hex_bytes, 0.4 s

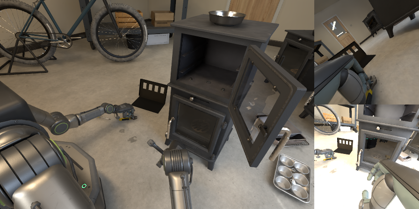R 50 624 461, -34 91 25, 58 0 81, 19, tips 20 30 128, 20 82 130, 7 52 88, -12 47 79, -26 46 71. L -173 898 1054, 29 93 24, -72 38 -58, 0, tips 25 -53 96, 21 -56 148, 7 -52 89, -12 -48 79, -27 -46 71. Camera 921, 2 59 81, 100 -3 0

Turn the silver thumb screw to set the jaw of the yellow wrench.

800800800800800800D5E8008008008008008008008008008008008008008008008287A1820800800800FFF8008008008027F07FD800800800800800800800800800
